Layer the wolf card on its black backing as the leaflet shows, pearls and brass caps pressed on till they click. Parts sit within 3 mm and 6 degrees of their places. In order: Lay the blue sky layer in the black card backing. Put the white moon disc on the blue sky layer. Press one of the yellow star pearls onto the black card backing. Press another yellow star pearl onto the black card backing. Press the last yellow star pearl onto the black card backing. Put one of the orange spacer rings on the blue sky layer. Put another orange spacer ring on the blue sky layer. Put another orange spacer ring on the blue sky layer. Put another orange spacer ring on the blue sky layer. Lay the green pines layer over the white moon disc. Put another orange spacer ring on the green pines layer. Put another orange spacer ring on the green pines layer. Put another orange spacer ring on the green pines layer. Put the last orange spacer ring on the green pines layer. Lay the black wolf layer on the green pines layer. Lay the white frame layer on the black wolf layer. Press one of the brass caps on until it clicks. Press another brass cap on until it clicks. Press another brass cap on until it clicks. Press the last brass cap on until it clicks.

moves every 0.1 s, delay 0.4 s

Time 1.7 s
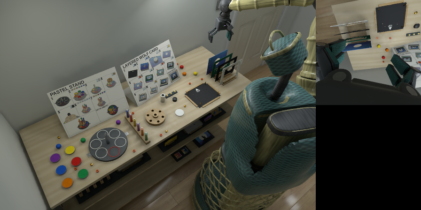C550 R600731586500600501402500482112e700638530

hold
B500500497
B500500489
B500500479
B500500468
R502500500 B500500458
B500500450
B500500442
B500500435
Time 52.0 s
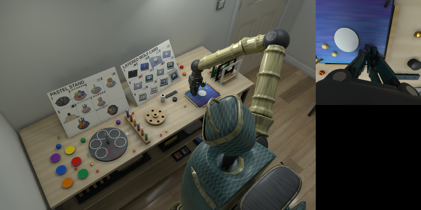C550 R563808542500600500406500466005e644673498

R499495501
R499489503500500500518
R498484514
R496482528
R494485540e495510509
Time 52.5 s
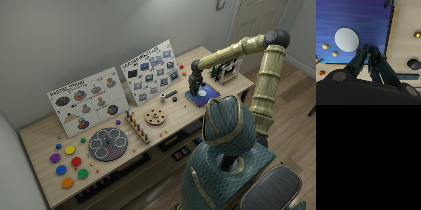C550 R563808542500600500406500466012e644673498

R494491546e492515513
R495499542e489515514
R496505532e488513513
R497507519e491509509
R498508507e495505505
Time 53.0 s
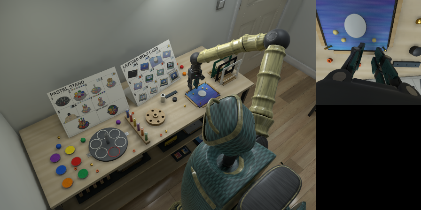C550 R561800553500600500406500466030e644674499

R498505501e497502502
R499502499
hold
hold
hold
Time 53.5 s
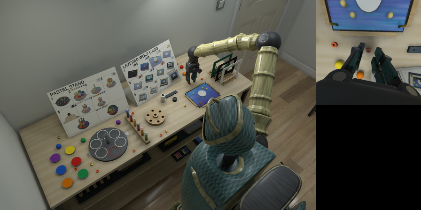C550 R559802568500600499406500466030e639681504

hold
hold
R501499500
hold
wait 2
R499506499500500500494
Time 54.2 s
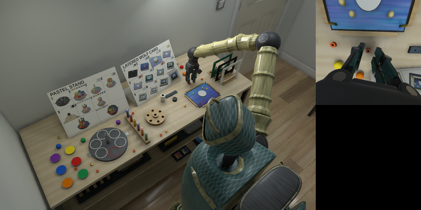C550 R559803568500600500406500466030e638681505

R499513499
R499514500
R499510500
R500505499
R500502499
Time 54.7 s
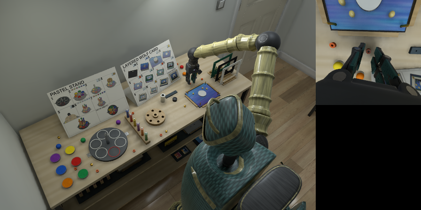C550 R559805568500600500406500466024e638681505

R499501500
R499500500500500500485
hold
hold
hold
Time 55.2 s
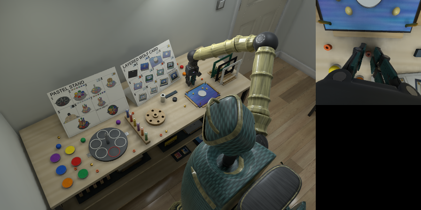C550 R559809568500600500406500466024e636683506

hold
hold
hold
hold
R500499499
R500493498
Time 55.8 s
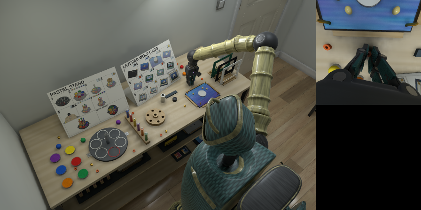C550 R559809569500600500406500466012e636683506

R499486495e505494495
R495480483501502500500e506486490
R491476469500505500500e503478485
R489478459500506499500e500474482
R490484455500506499500e499475482
R492491460500506500500e497480486
R493498470499505500500e496487491
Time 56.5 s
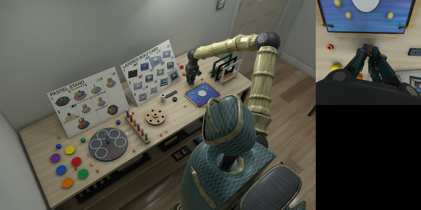C550 R559804565499600500406499467011e638680504

R496504482
R498507492
R500505498
hold
R499500499
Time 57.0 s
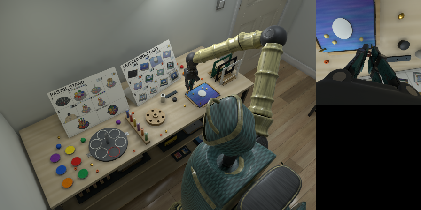C550 R554797544500600501403500477011e637668495

hold
hold
hold
R500504500
R500508499
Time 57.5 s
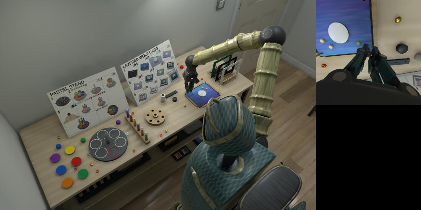C550 R553799542500600500403500478011e636668496

R499512499
R500515500
R501514500e496506506
R500511499e498505505
R500506499e498503503
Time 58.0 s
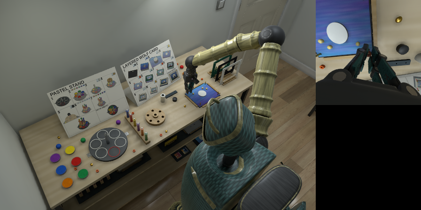C550 R553801542500600500403500478011e635668496

Re499501500
hold
hold
hold
R500500500500500500506
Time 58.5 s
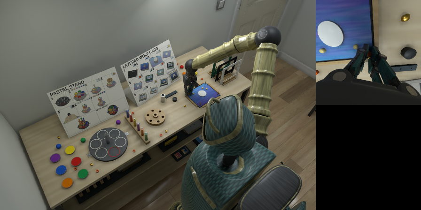C550 R553807542500600500403500477011e633671499

hold
hold
hold
R499498499
R499491500
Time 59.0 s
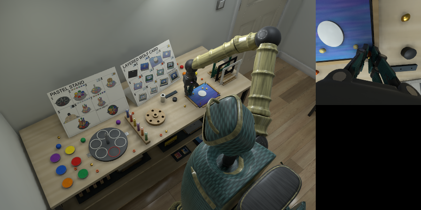C550 R553807542500600500403500478012e633671499

R500483501500500500512
R504471505e514492490
R509464511e521493489
R517471522e523500493
R525485533e521508499
R532499541e520516505
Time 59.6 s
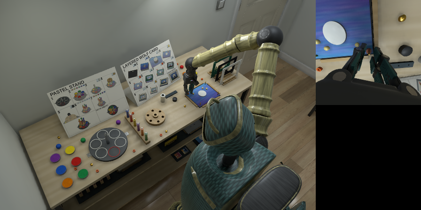C550 R554802543500600500403500477029e634669497

R536506546e518521509
R537511546e516523510
R536513544e513523511
R530515537501501499500e508520510
R522516528e504516509
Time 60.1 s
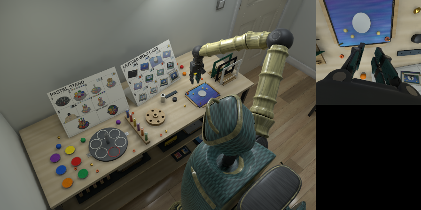C550 R566792559499600499403499477030e646671495

R512515515
R504511506
R500506501
hold
hold
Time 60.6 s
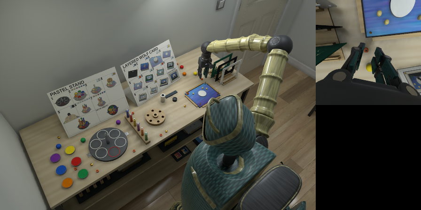C550 R583800580500600499402500478030e653684501

hold
R499506499500499500495
R499513499
R499514500
R499510500
R500505499
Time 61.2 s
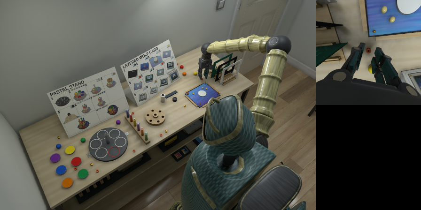C550 R583803580500600500402500478030e652685502

R500502499
hold
hold
R500499500500500500484
hold
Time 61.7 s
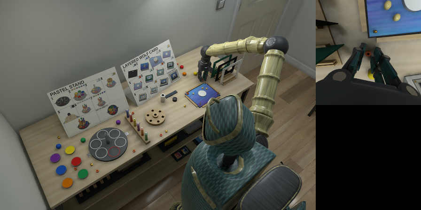C550 R583809580500600500403500478025e650687504

hold
hold
R500498499
R501492498
R501484495e508494493
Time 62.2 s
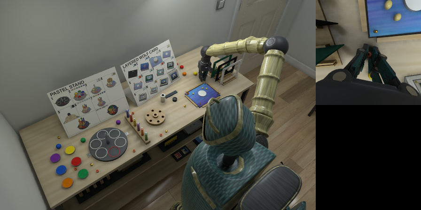C550 R583809581500600500403500478010e650687504

R504476484e515488486
R506473473e520482479
R507478469e520483479
R507488472e517488483
R505500483e509495492
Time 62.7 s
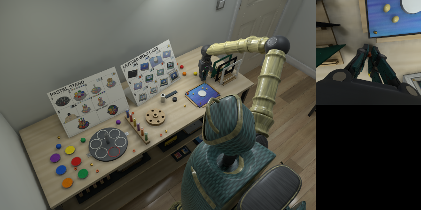C550 R583806580500600500403500478010e652686503

R503507492e503501499
R501506497
hold
hold
hold
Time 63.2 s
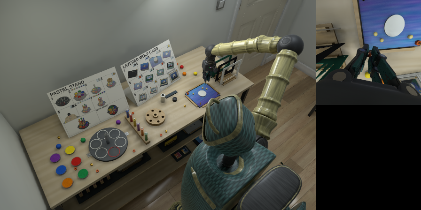C550 R587797567500600501403500477010e661679494

hold
R499500500
R498502500
R498505501
R499510501
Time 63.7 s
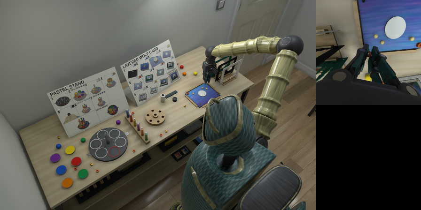C550 R587799566500600500403500478010e661679494

R500514500
R500515499
R499513499e499506505
R499509499
hold
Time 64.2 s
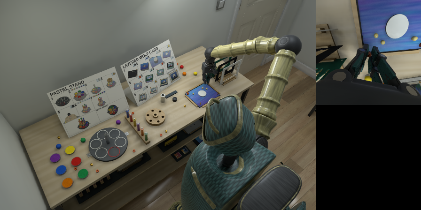C550 R587802566500600500403500478010e660680496

R500499500501500500500
hold
hold
R500500499500500500508
hold
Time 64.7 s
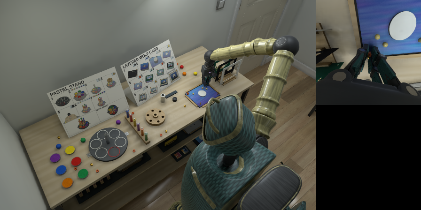C550 R587807566500600500403500478010e659683498

R500499499
hold
R499496500
R499488500
R498477502
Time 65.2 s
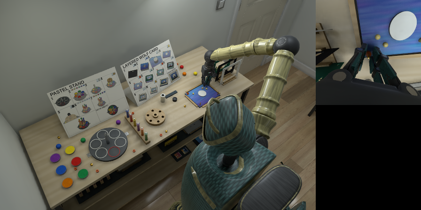C550 R587807566500600500403500478018e659682497

R496465505e503491492
R488465514500500500511e495494498
R478476527500498500500e479500511
R469492538e464507522
R464502545500497500500e455513527
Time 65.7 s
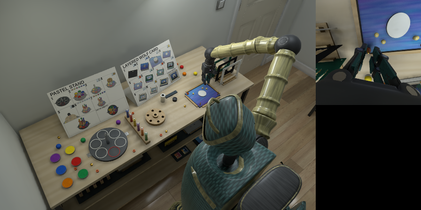C550 R587800567500600500403500478018e659680496

R462506546500497500500e452519528
R462506546501497500500e451521527
R462506547501497500500e450524526
R460507548501497500500e448528523
R461508547501497501500e446532522
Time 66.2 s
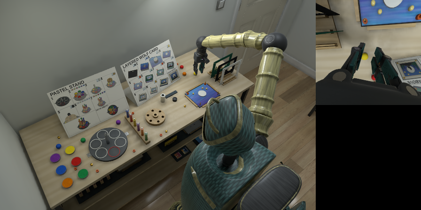C550 R572792585500600499403500474029e646682503

R462507546502497501500e446536520
R467508541502497500500e450537515
R473512532502498500500e457537513
R482513522
R492512511501499500500
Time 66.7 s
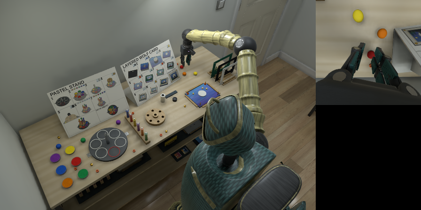C550 R550796611500600499405500468029e616697516

R498508503
R499504500
hold
R500499500
hold
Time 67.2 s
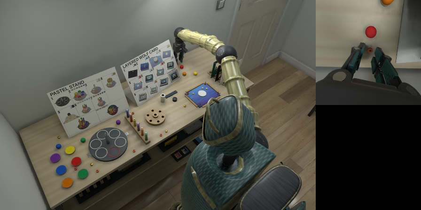C550 R540802624500600499406500465029e596714522

R502499500
hold
R501499500
hold
hold
hold
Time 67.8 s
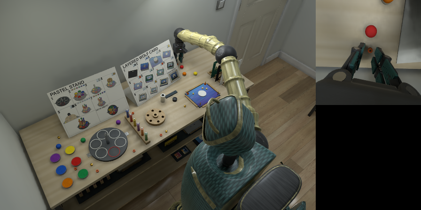C550 R540803624500600500406500465029e596714522

R499506498501500500495
R497513497
R497514497
R497511498
R498505499
R499501499500500501484
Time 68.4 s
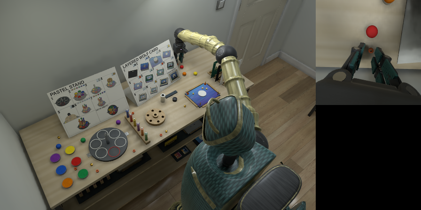C550 R540804624500600500406500465029e596714522

R499500499
R498500499500500500500
hold
R499498499
R501491499
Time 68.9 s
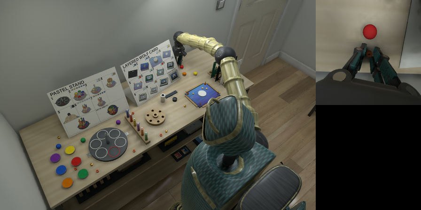C550 R539809623500600501406500465013e596716523

R503482497
R510474486500499500500
R520472473500498500500
R531479460500496500500e553458486
R538490451499495500500e562463483
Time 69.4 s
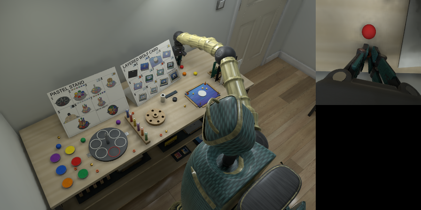C550 R539808623500600500406500465011e596716522

R540496448499495500500e562468480
R540497447499496500500e559473478
R540497447499496500500e558478476
R542497447499495499500e557483475
R542497448499495499500e556487473
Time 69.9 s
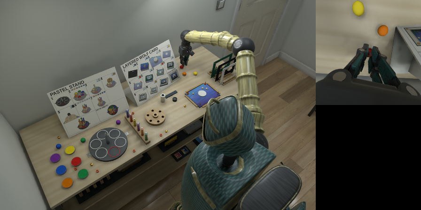C550 R552797607500600501408500461011e618696516

R539498450499495500500e553491472
R536498452498496500500e549494472
R535497454498496499500e545496472
R534498455499496499500e533486470
R533498456499496499500e513467466
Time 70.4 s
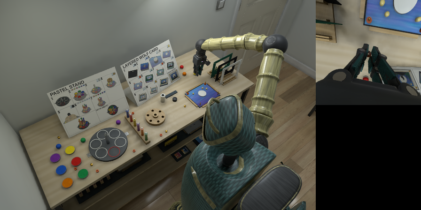C550 R575796579499600502412500453011e651684502

R533498457499496499500e495453464
R530501460499496499500e483451467
R524504467e477460475
R515508481e479477489
R508509493499499499500e486490500
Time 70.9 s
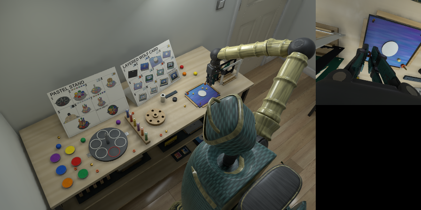C550 R595796554499600501416499446011e672676485

R504507499e493497503
Re497499501
R498498498
hold
R499500500
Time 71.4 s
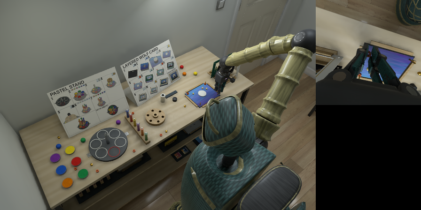C550 R606799540499600501418500443011e663659474

hold
R499501501
hold
R499500500
hold
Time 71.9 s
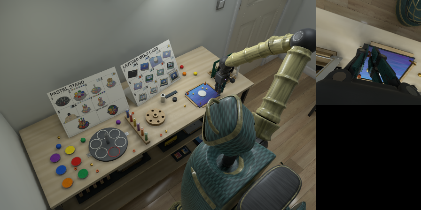C550 R606799540500600500418500442011e662658475

hold
hold
R501503499
R503507500e490497504
R502512500e481495507
R500514500
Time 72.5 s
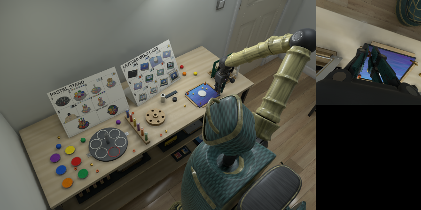C550 R605800540500600500418500442011e662659475

R500515500
R501511500
R501506500
hold
hold
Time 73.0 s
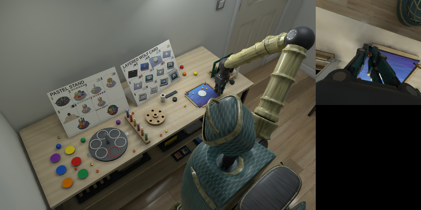C550 R606804540500600500418500442011e657658478

hold
R500500500
hold
hold
hold
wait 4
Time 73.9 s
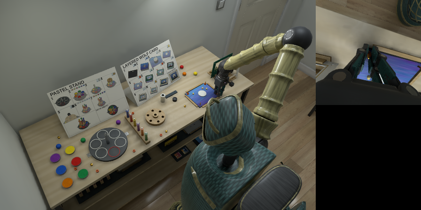C550 R606808540500600500418500442011e656659480

R500500500500500500506
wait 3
R500498500
R499491499
R496482497501500499512
R486474489
R474473479e491482484
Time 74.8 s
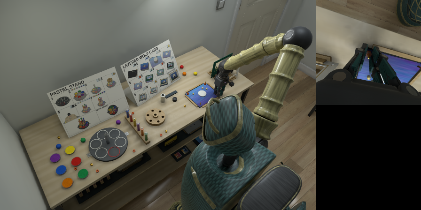C550 R606808540499600500418499442017e656659480

R463483469
R455495462
R450500459499500500500e461484498
R449500458
R451500458
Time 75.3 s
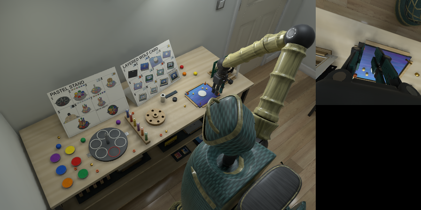C550 R600798536500600501418501442030e653652473

R451501459e457488495
R450501459e457490495
R451501459e455491493
R451500459e454492491
R450500458e454494490
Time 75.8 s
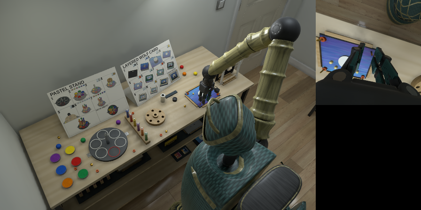C550 R574797514501600501418501442030e629642470

R450501459e455495489
R450501459e456497487
R450501459e457498485
R450500460e458500484
R450500460e460501484
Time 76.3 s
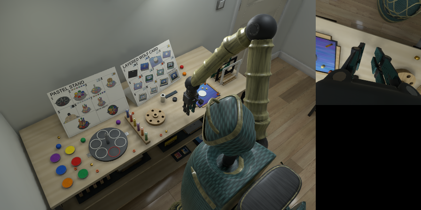C550 R547797491501600501418502442030e602636464

R452502462e462503484
R459505467e465505487
R468509475e470507492
R482511486e478507498
R492511495e487506502
